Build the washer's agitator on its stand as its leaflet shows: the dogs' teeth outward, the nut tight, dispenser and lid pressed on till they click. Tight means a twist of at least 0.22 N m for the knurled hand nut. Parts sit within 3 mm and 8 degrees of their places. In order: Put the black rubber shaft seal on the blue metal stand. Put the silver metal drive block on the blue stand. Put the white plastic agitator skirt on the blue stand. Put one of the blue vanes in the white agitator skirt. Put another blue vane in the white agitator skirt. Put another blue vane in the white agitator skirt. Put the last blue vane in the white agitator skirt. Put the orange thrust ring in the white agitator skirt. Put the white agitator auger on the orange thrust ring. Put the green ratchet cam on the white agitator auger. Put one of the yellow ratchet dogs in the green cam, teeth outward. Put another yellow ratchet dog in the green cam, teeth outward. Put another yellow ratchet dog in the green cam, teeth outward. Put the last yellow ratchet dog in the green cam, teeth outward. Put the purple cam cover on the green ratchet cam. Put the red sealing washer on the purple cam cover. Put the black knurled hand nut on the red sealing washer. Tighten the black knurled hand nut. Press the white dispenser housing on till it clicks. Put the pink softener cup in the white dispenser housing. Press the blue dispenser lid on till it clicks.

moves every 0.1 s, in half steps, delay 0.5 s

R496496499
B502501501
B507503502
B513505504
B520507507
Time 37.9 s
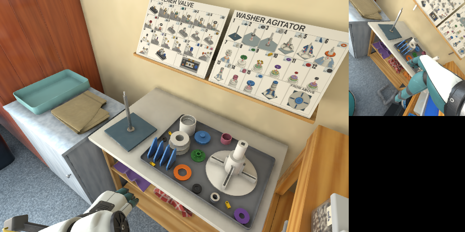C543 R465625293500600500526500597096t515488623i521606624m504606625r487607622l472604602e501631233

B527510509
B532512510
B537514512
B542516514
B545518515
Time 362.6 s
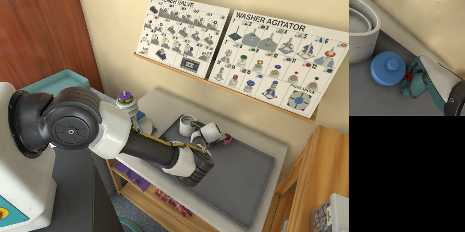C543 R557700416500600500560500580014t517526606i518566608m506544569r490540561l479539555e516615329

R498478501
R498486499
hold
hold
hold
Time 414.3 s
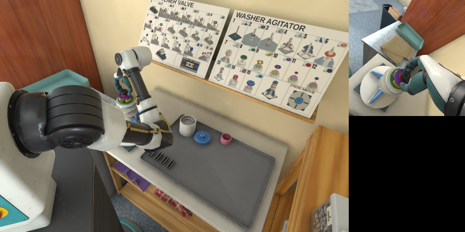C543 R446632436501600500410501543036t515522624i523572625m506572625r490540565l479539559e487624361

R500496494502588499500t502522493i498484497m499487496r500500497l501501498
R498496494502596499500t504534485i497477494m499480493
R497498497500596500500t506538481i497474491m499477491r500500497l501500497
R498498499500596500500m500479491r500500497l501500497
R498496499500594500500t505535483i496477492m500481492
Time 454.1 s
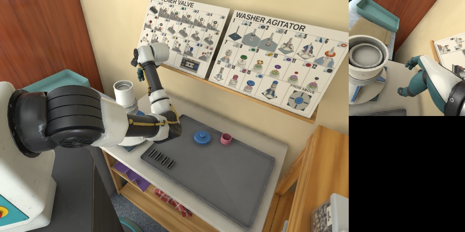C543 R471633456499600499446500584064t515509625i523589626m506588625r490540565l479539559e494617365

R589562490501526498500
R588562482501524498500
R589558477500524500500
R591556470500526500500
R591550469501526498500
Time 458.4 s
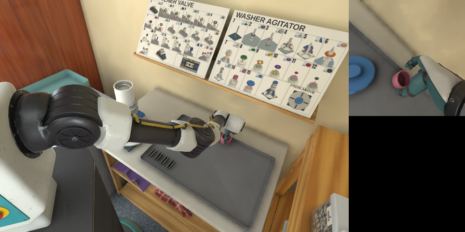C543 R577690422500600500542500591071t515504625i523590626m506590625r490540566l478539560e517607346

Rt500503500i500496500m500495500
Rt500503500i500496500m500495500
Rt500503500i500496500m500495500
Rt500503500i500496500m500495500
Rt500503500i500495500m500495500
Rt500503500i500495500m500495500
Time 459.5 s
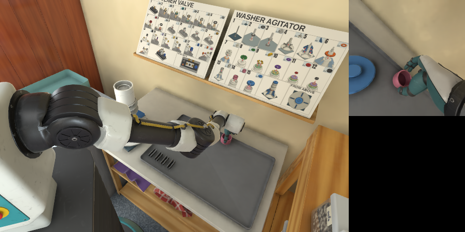C543 R577690422500600500542500591056t515509625i523581626m506579625r490540566l478539560e517607346

Rt501517498i500495499m499492498r500500497l501500497
Rt501524496i499493498m500489497
Rt501521497i499491498m500491498r500500497
R495490497t501522497i499488498m500489497r500500497l501500498
R495482497l501500498
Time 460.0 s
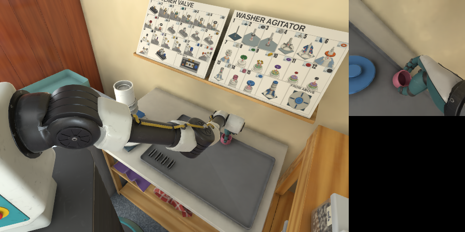C543 R577690422500600500542500591051t515510625i524574626m507576625r490540566l478539560e517607346

R495472497r500500497l500500498
R495466497r500500497l500500498
R495460495
R495454497t502522497i498489498r500501497l500501498
R493462498
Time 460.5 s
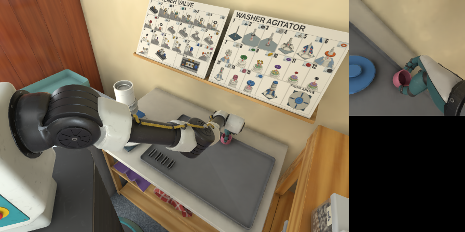C543 R577690422500600500542500591047t515513624i524575625m506575625r490540563l479539557e517607346

R493480498
Rr500501498l500501498
hold
hold
R477484506r499502499
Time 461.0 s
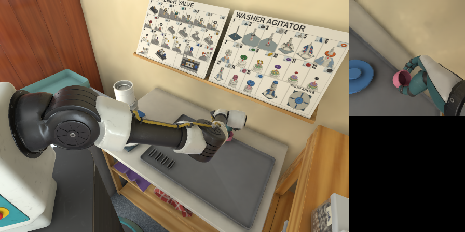C543 R577682422501600500542499591047t515513624i524574625m506574625r490540559l479540554e523601339

R455474519
R434466531501502498500
R419460537503502497500
R411456539504500499500
R411458539
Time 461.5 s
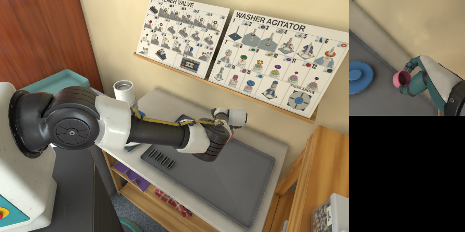C543 R577680422500600500542500591047t515513624i524574625m506574625r490541556l478541551e525599338

R413458537502498499500
R410456535504496499500
R411456531502492499500
R410456527502488499500
R409454523500486500500
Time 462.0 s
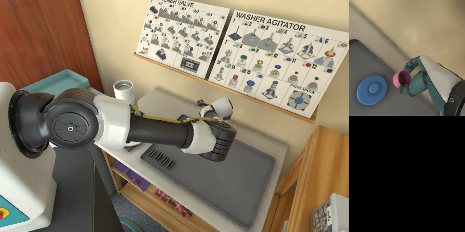C543 R560672431502600502542497591047t515513624i524574625m506574625r490543556l478541551e528593335

R412454518500484500500
R411450516501482502500
R413448514501480502500
R414442511499476502500
R415440509498474501500
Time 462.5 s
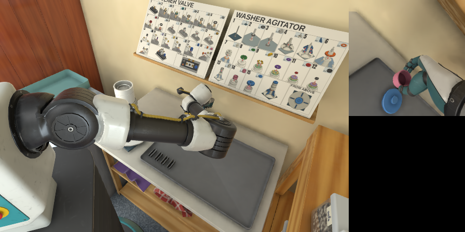C543 R537662440503600504537495593047t515513624i524574625m506574625r490543556l478541551e528593336

R417438507498474501500t503522497
R420438504499472502500
R421436499497468503500
R422436497496466501500
R423438492499466502500
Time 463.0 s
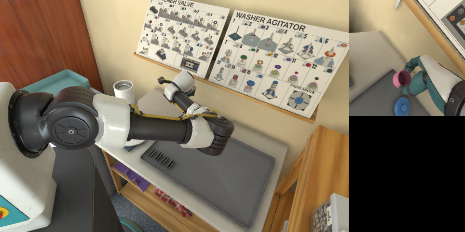C543 R513649445501600505521495598047t515513624i524574625m506574625r490543556l478541551e527593340

R425442490499466502500
R426442489498464501500
R426444489498464501500
R428444489498466501500
R426444489498466501500t500522497
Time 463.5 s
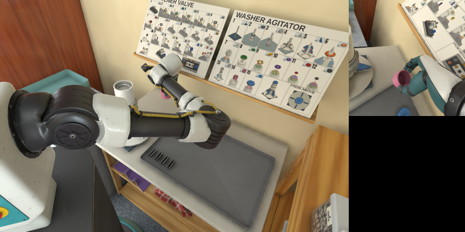C543 R492632445499600503493497600047t517513625i524574625m506574625r490543556l478541551e525594345

R426450487498464501500
R425460485498464501500
R423476484498466499500
R421486485498466499500
R425494485498468499500
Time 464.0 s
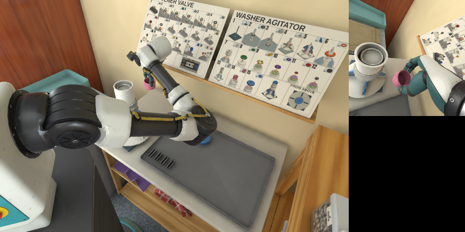C543 R473618442498600501462498592047t517513625i524574625m506574625r490543556l478541551e517601354

R437502489498474501500
R462518492500484500500
R488532495
R499524496
hold
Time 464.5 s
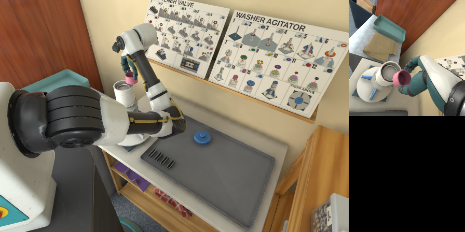C543 R453609439498600499434500575047t516513625i524574625m506574625r490543556l478541551e495614368

hold
hold
hold
hold
R499498498
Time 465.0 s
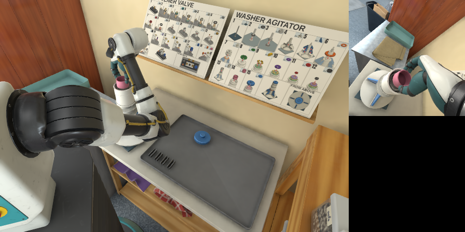C543 R445614437499600498425501566047t516513625i524574625m506574625r490543556l478541551e485620369

R501498498
hold
hold
hold
R499504496
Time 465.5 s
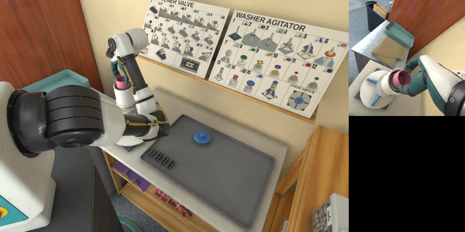C543 R445615437499600498425500566047t516513625i524574625m506574625r490543556l478541551e484620369

R498510494498500501500
R498510494
R499508496
R499506496
R498506499
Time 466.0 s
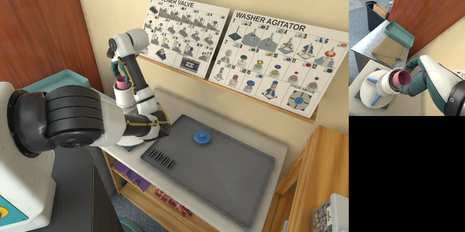C543 R445615437499600498425500566047t516513625i524574625m506574625r490543556l478541551e485620369

R498506499
R498506499
R497502497
hold
hold
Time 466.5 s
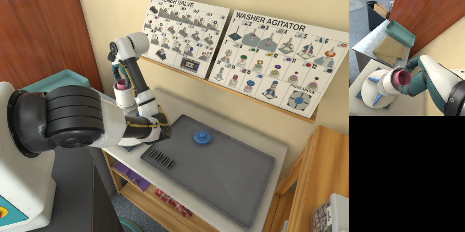C543 R445618437498600497425501566047t516513625i524574625m506574625r490543556l478541551e486621367

hold
Rt500511499i499494499m500495499
Rt501500500i500499500m500499500
R499498498t500498500i500502500m500502500
Rt500496500i500504500m500504500
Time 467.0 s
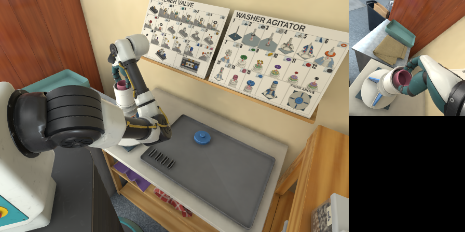C543 R445620437499600497425501566047t516513625i524574625m506574625r490543556l478541551e486621366

Rt500492500i500512500m500512500r500499502l500499501
Rt499493500i500512500m500511500r501497503l501497503
Rt500499500i500508500m500507500r500498506l501498505
Rm500503500r500499504
R498490499t500503500i500499500r500500503
R498480499m500502500r500500502l500500502
R498468499r500500502
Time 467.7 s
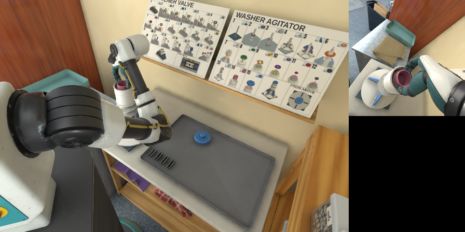C543 R445620437498600497425501566057t516508625i524579626m506579625r490543556l478541551e486621366

R498460499r500500502l500500502
R498466499m500499500r500500502
R497482497r500500502l501500502
Rr500500502
hold
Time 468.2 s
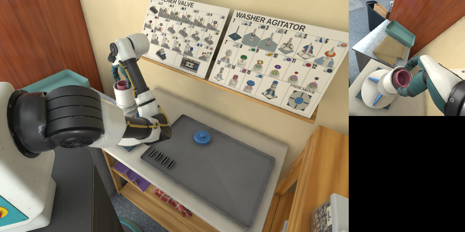C543 R445618437498600497425501566065t515507625i524587626m506587625r490540562l479539556e486621367

hold
R513506515500502500500t500488500i500513500m500513500
R528516532500504500500t500481498i500517499m500520500
R547532543500508500500
R560548545502508499500i500509498
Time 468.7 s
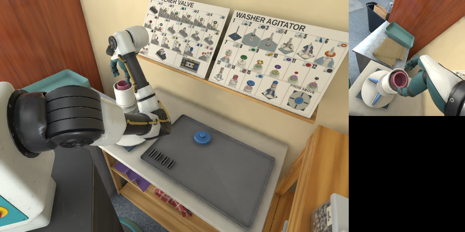C543 R445612437498600497425501566065t515507625i524586626m506586625r490540565l479539559e486618370

R570558536502508499500i500504499
R572562526502510499500
R573564515502510499500
R573566509502510499500
R573566502502510499500
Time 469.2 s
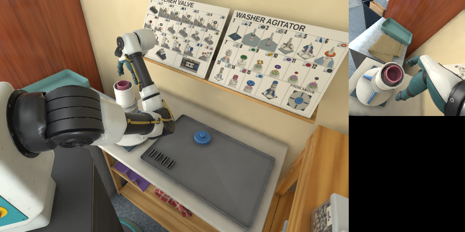C543 R453618444498600497427501569096t515490623i524603625m506605625r490540566l479539559e489617369

R572566497502510499500
R572566490502510499500
R573564488502510499500
R576562483501508498500
R575562479501508498500
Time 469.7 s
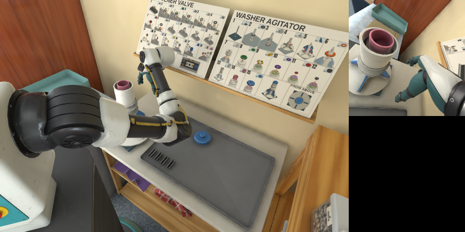C543 R473636450498600498434501575096t515488623i524606624m506606625r490540566l479539559e502614361

R575560477502510499500
R578558474502510499500
R579556470501510498500
R578554466499510498500
R579550463500510500500
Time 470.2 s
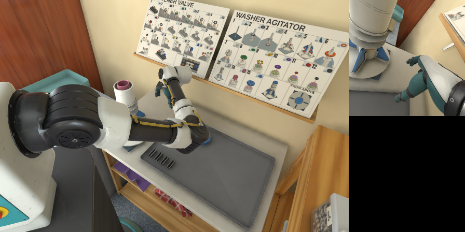C543 R494654447499600499440500580096t515488623i524606624m506606625r490540566l479539559e514609351

R579544463502508499500
R580540459502508499500
R581536455499510498500
R576528454499510498500
R569522458500508500500
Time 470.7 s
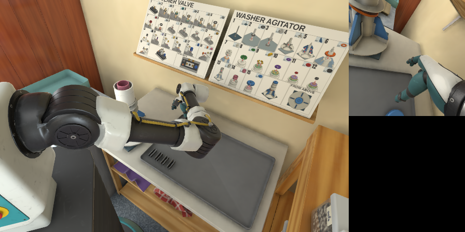C543 R515671440499600499448500585096t515488623i524606624m506606625r490540566l479539559e520603344

R556512464500506500500
R538506473499504498500
R520500484499502498500
hold
hold
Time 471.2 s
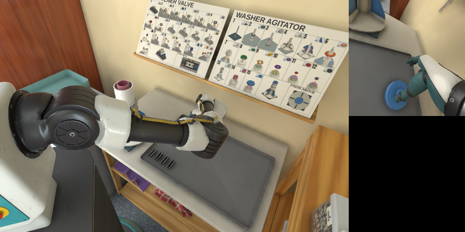C543 R537681429499600500455500589096t515488623i524606624m506606625r490540566l479539559e524598340

hold
hold
hold
hold
hold
